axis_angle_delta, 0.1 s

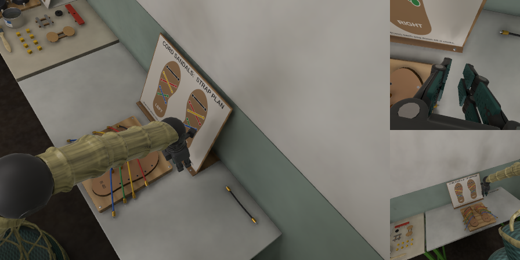R 821 -237 132, 21 -1 -98, -9 -100 -1, 25. Base. Camera 457 -715 1206, 37 43 -82, 83 -55 8

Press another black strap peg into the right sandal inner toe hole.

position: 0.4 -3.5 -1.3; rotation: 0.01 0.18 -0.98 18.5
base: 0.0 0.0 0.0
